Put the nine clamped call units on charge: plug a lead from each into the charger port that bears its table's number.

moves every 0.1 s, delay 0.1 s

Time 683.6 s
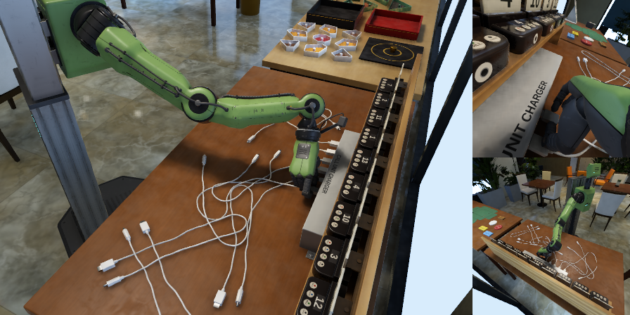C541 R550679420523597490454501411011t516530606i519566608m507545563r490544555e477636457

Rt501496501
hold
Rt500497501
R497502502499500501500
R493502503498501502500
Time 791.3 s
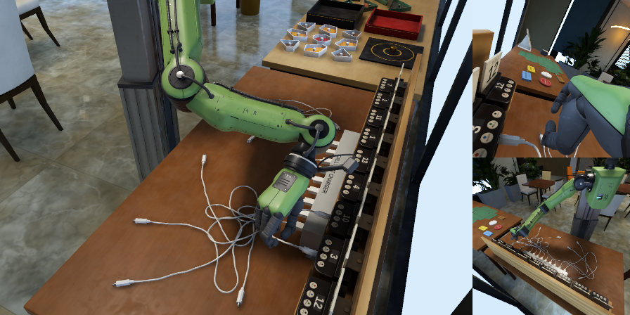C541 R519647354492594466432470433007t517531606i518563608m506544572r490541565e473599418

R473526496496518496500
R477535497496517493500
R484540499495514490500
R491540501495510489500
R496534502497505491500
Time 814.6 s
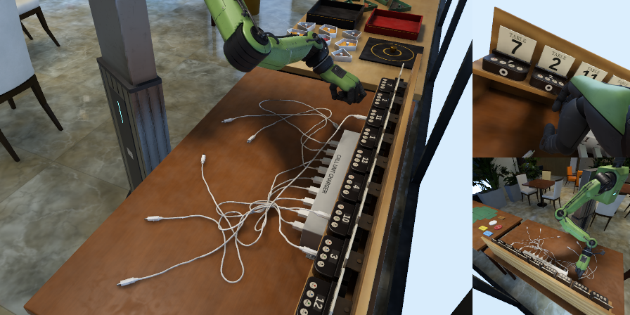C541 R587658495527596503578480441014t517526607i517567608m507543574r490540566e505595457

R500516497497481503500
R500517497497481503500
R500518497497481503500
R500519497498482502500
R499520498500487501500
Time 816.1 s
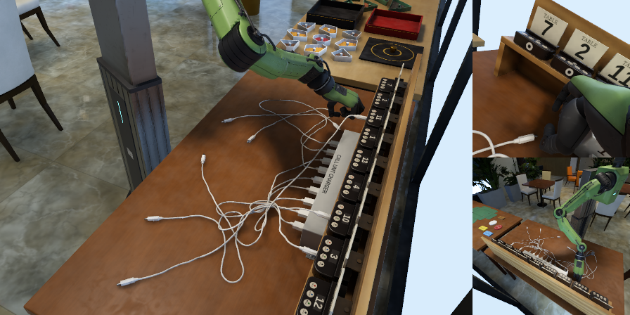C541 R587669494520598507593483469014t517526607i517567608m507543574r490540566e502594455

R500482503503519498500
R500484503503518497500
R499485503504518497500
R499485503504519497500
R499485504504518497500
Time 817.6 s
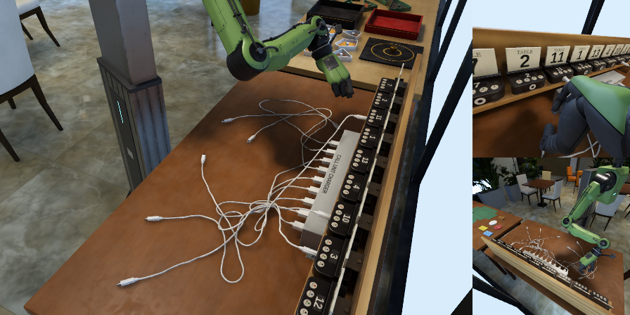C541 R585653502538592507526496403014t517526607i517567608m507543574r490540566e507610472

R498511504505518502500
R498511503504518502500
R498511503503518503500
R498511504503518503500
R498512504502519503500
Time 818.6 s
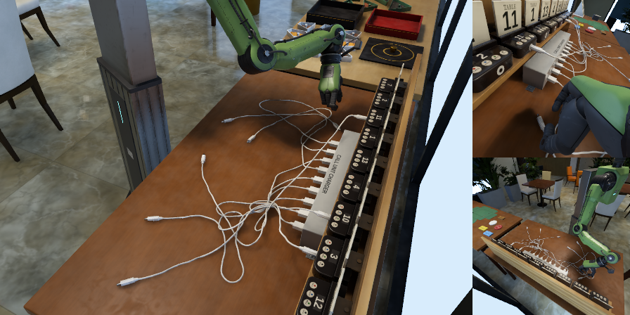C541 R582667505531595495459508409014t517526607i517567608m507543574r490540566e514619495

R499518502499512506500
R499511501500507505500
hold
R499500500500500500500
hold
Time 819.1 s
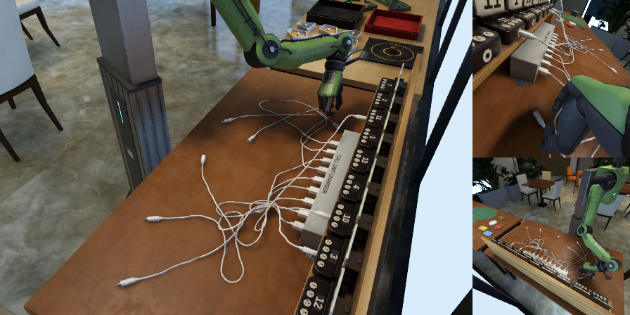C541 R581674506523597489443505418014t517526607i517567608m507543574r490540566e518619503

R500500500
hold
R501496499500496500500
R502488497500488499500
R502482496500483498500
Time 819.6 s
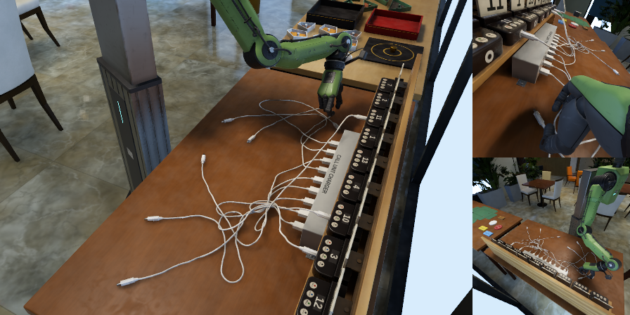C541 R582673505524597490446505416014t517526607i517567608m507543574r490540566e518619503

R502481496500481498500
R502483497500481498500
R502485498499481497500
R502487497499481497500
R502488497498481496500
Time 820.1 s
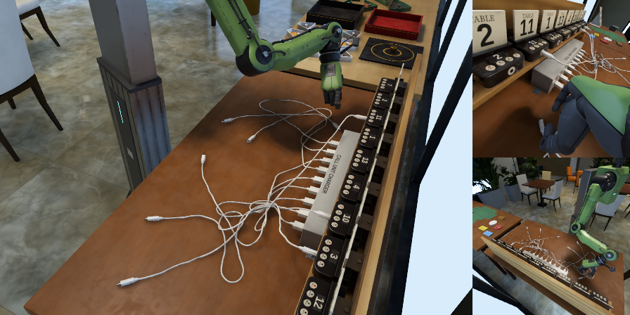C541 R583664504530596498475506403014t517526607i517567608m507543574r490540566e512618491

R501488497498481496500
R501488498497481496500
R502488498497481497500
R502489498496482497500
R501490497495482498500
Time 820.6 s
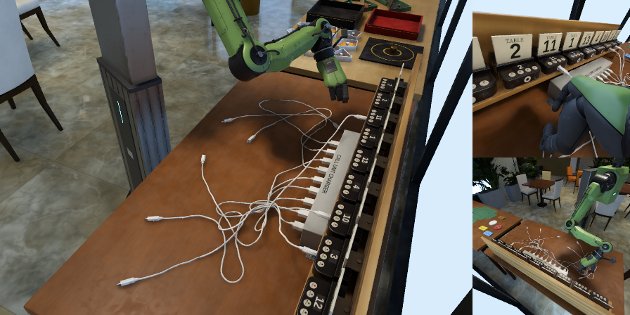C541 R584658503535594505510502400014t517526607i517567608m507543574r490540566e508614479

R502490496494482498500
R503490495494482498500
R503490494493482499500
R503493493492483500500
R504498491491483501500
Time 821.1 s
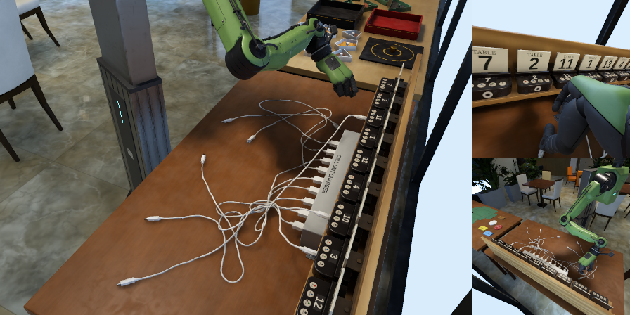C541 R585653501536593507541491409014t517526607i517567608m507543574r490540566e506606467

R504504491491483502500
R504509492492483503500
R503512494493482503500
R502514495494482503500
R501515495495482503500
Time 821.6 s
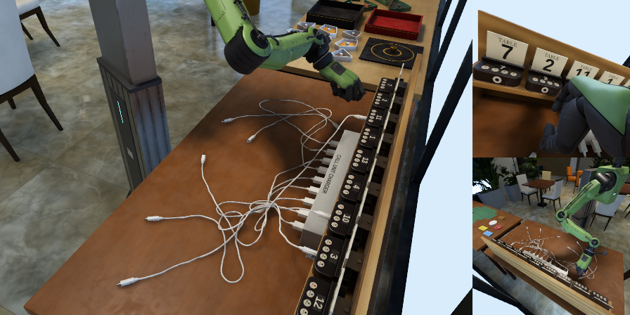C541 R587655496530595504568481429014t517526607i517567608m507543574r490540566e506598459

R501515496495482503500
R500516497496481503500
R500516497496481503500
R500517497497481503500
R500518497498481502500
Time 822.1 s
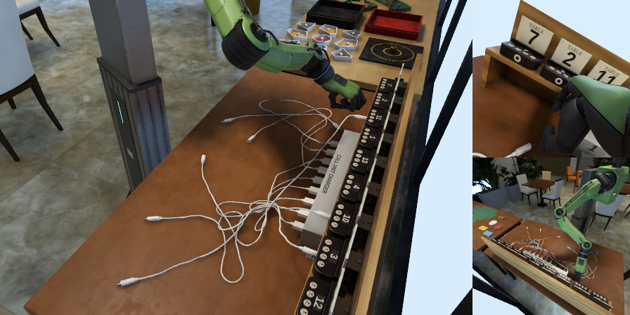C541 R587664494522597504590481461014t517526607i517567608m507543574r490540566e504593455

R499520497498484502500
R499520498499490501500
R499516500500495501500
R500508501
hold
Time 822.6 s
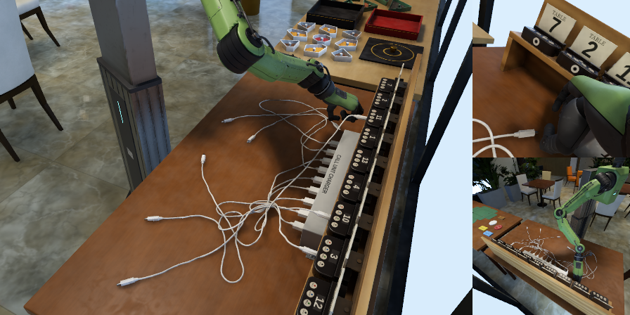C541 R587674493518598507597483480014t517526607i517567608m507543574r490540566e501595455

hold
hold
R500491501501507500500
R500483503502515499500
R500479504503519498500
R500481504503519498500
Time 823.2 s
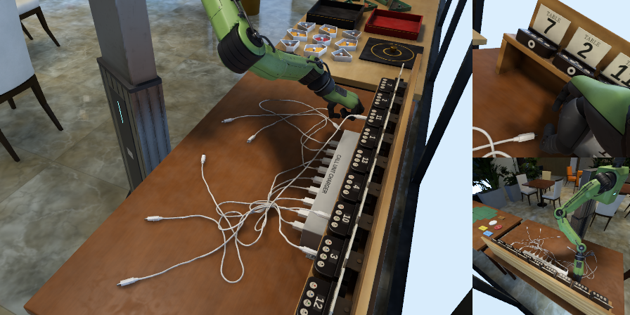C541 R587671493519598507595483474014t517526607i517567608m507543574r490540566e502595455

R500483503503518498500
R499484503504518498500
R499484503504518497500
R499485503504518497500
R499485503504518497500
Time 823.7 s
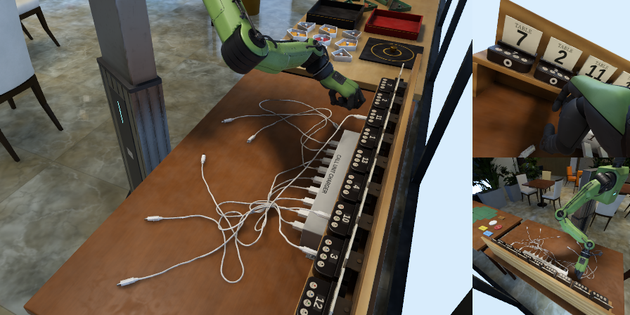C541 R587661495526596505578482440014t517526607i517567608m507543574r490540566e504597458

R499486503505518497500
R499486504505518497500
R498487505506518497500
R497489507506517497500
R497492509507517497500
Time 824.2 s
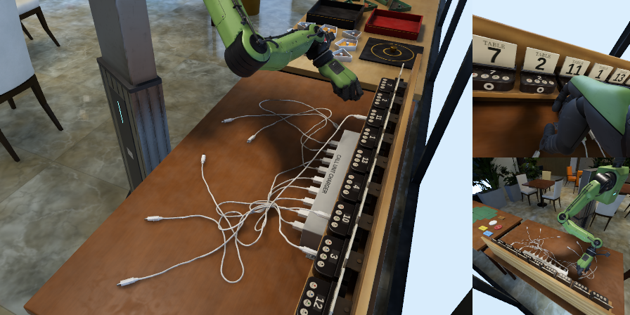C541 R587655497532595504556485419014t517526607i517567608m507543574r490540566e506602463

R496497509508517498500
R496502509508517499500
R496507507507517500500
R497509506507517501500
R497510505506518502500
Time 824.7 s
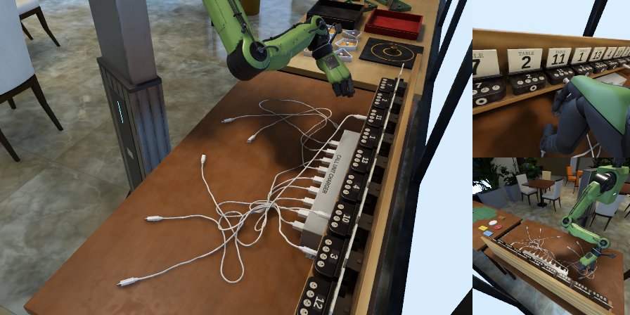C541 R585653502537593506524497403014t517526607i517567608m507543574r490540566e507610472

R498511505505518502500
R498511504504518503500
R498511503503518503500
R498512503503518503500
R498513503502518503500
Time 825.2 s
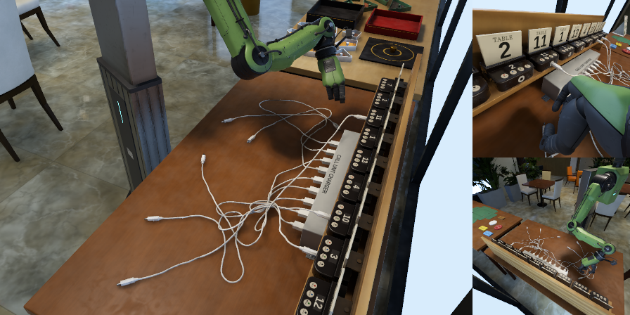C541 R583659504535594502492506401014t517526607i517567608m507543574r490540566e510616484

R498513503502518502500
R498514503502519502500
R498516503501519501500
R498518503501518501500
R499519503500516503500
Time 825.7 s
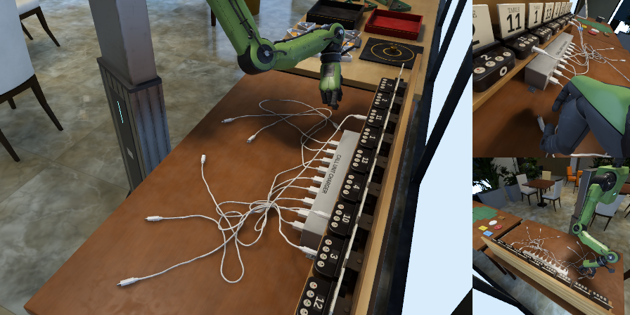C541 R582667505531595494459508409014t517526607i517567608m507543574r490540566e514619496

R499518502500512506500
R499511501500507505500
hold
hold
hold
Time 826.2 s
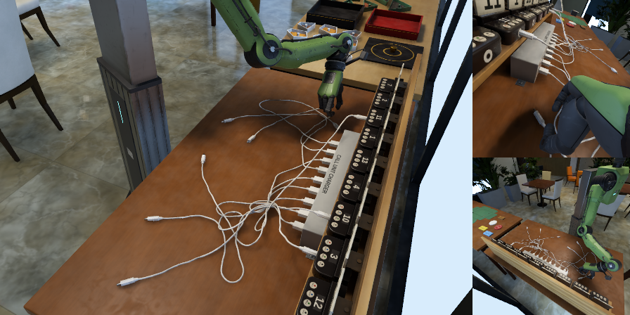C541 R582674506523597489442505418014t517526607i517567608m507543574r490540566e518619504

hold
R502506496499505502500t500502500i500499500
R504512491498510503500
R504514490498511504500
R503514492499510503500
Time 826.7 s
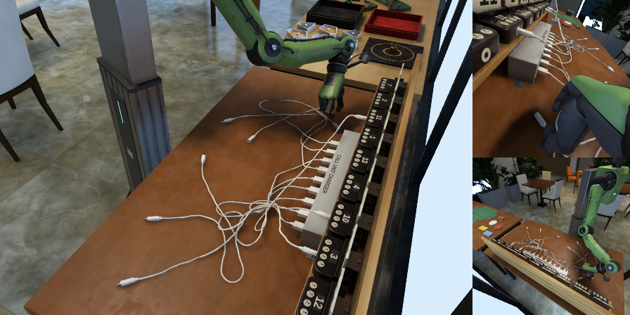C541 R582676504521597486437502422013t517527607i517566608m507543574r490540566e521617506

R502515495499509502500
R501516497500508501500
R500514499501505501500
R500511500501502500500
R500506500
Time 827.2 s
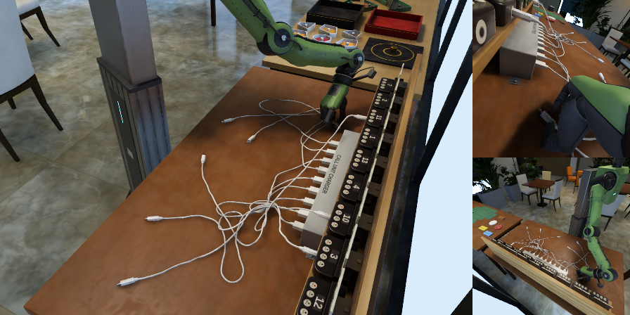C541 R583684501514598483426499433012t517528607i517566608m507543574r490540566e528613513

hold
hold
R500500500t500503500i500495500
Rt500504500i501494500
hold
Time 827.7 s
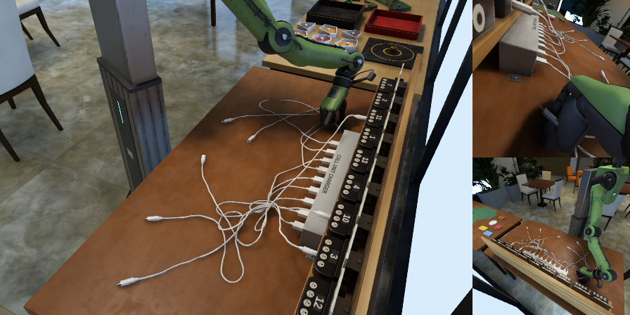C541 R583686501515598483426500433009t517529607i518564608m507543574r490540566e528613514

Rt500503500i501494500
Ri500494500
Rt500502500i500494500
Rt501502498i501497497
Rt501510494i502491493m500500497r500500498
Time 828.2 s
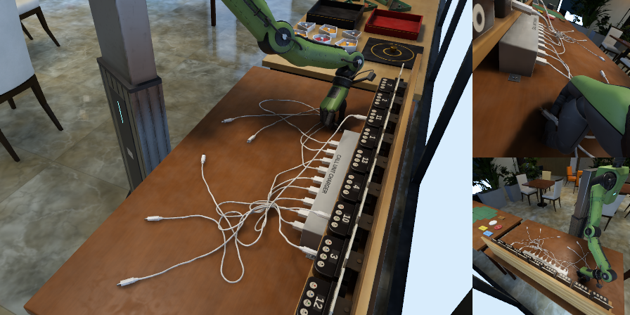C541 R583686501515598483426500433003t517532607i518557609m507543574r490540566e528613514

Rt502516490i503486489r500500497
Rt502516491i503486491m500500497
Rt502517491i503484490m500500497r500500497
Ri503483490m500500497r500500497
Rt502517491m500500497
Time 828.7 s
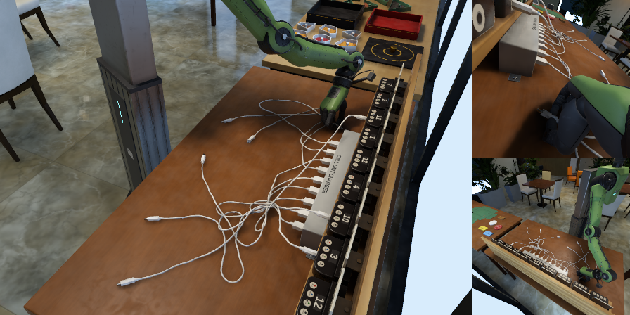C541 R583686501515598483426500433000t518535605i519556607m507544570r490540562e528613514

Rm500500497r500501497
hold
Ri504483488m500500497r500501497
hold
hold
R495493502498500501500m500501498r500501499
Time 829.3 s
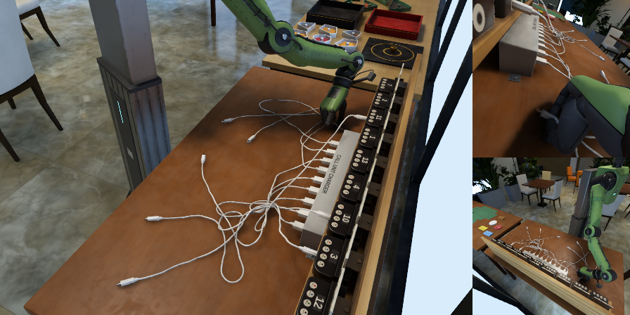C541 R583686501515598483426500433000t517535606i519555608m507544565r490542557e528613514

R491486505497501501500
R490483507496503497500
R491483506496503493500
R493486504497499489500
R496488501500495488500
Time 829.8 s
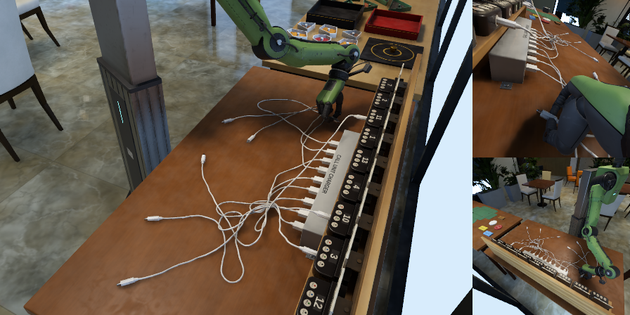C541 R579679503518596478424499435000t517535606i519555608m507545563r490542556e523616510

R497487500501489489500
R496484500502485492500
R496481499501483494500
R497479499500482496500
R499477499499481497500
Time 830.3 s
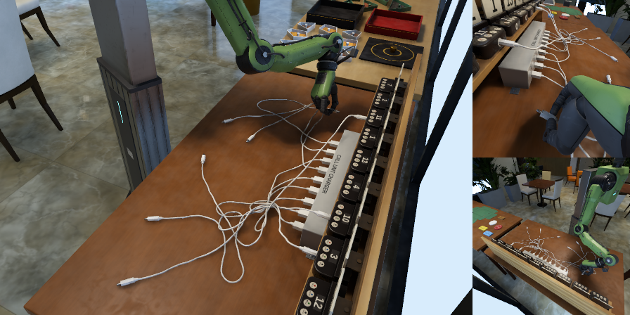C541 R578672504537592484437512423000t517535606i519555608m507545563r490542556e512621497

R502475499498480498500
R506472501498481499500
R511471505498481501500
R520472511498482503500
R529474517499483505500
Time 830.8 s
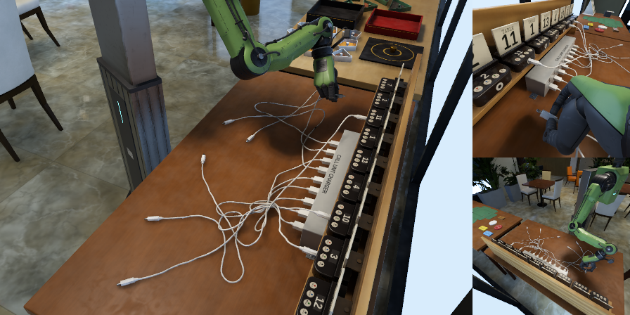C541 R580658504544590498471512405000t517535606i519555608m507545563r490542556e509618486

R536478523501485508500
R538482526502487510500
R536484526504490511500
R531486523504492509500
R518491514503495505500
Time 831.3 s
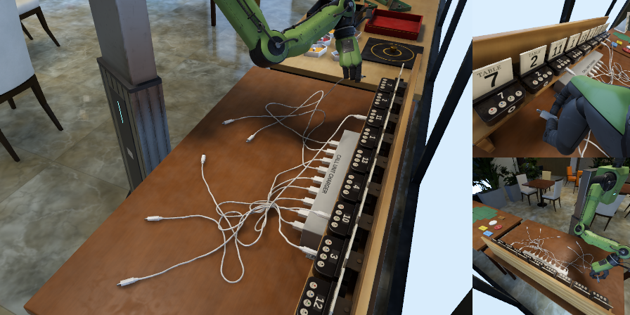C541 R596648515531595509493511401000t517535606i519555608m507545563r490542556e524613498

R506496505
hold
hold
B500500499
B498500491
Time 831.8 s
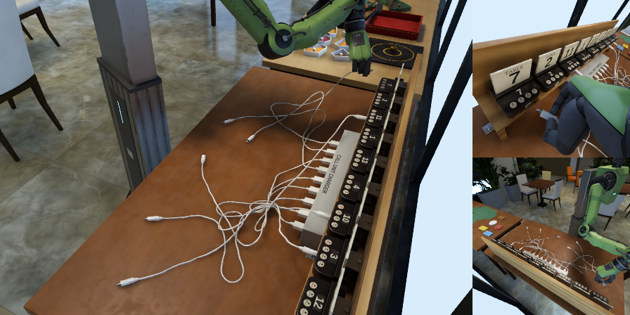C541 R602644520524596514498515401000t517535606i519555608m507545563r490542556e528611503

B496500475
B493500458
R498499497 B490500445
B488501437
B488501435
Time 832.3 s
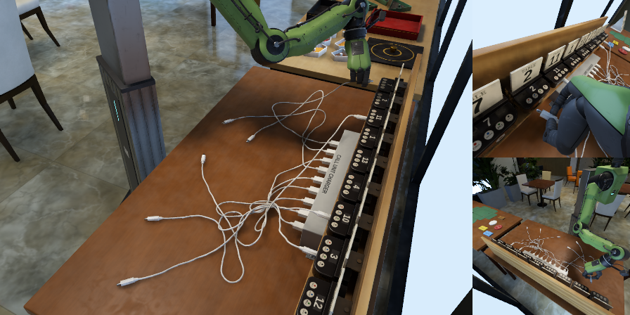C541 R596645498525596510486514402000t517535606i519555608m507545563r490542556e520611491

R500500501 B489501438
B491500445
B494500457
B496500471
B499500484
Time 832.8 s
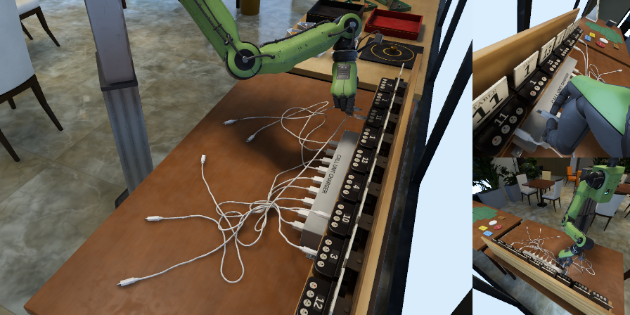C541 R579645464527596506468514407000t517535606i519555608m507545563r490542556e503611471

R500499501 B503500484
B507500474
B508500466
B506500474
hold
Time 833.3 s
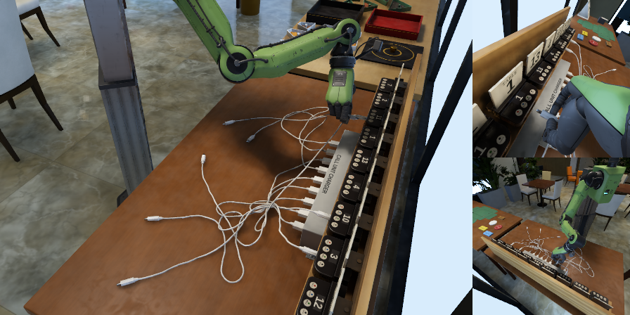C541 R573644452527596503460514410000t517535606i519555608m507545563r490542556e499611466

R500499501
hold
hold
hold
hold
